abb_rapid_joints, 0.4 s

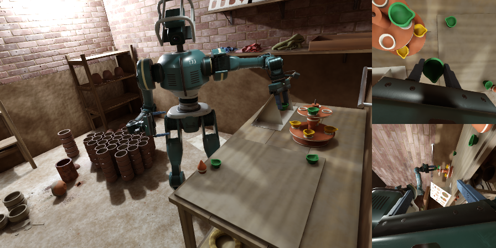R joints -33 8 17 125 -68 87 -16, 234 -128 185, 19 98 11, 35 4 -93, 110. L joints 108 113 -102 129 -105 87 52, 292 489 235, 24 16 -96, 58 -81 2, 47. Torso joints 413. Base. Camera 1267 54 655, -90 -6 -43, 0 99 -13
T_ROB_R: MoveAbsJ [-33.2,8.1,16.8,124.5,-68.1,87.5,-16.4], vmax, fine, tool0;
T_ROB_R: g_MoveTo 110.0;
T_ROB_L: MoveAbsJ [108.3,113.3,-102.0,129.2,-105.1,87.3,51.7], vmax, fine, tool0;
T_ROB_L: g_MoveTo 46.6;
Set_torso [413.1];
Set_base [0.0,0.0,0.0];

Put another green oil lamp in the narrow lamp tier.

T_ROB_R: MoveAbsJ [-33.2,8.1,16.8,124.7,-68.1,87.4,-16.2], vmax, fine, tool0;
T_ROB_L: MoveAbsJ [107.3,123.7,-95.3,117.3,-102.1,87.6,28.8], vmax, fine, tool0;
T_ROB_L: g_MoveTo 40.8;
Set_torso [411.5];
Set_base [0.2,-0.1,0.0];
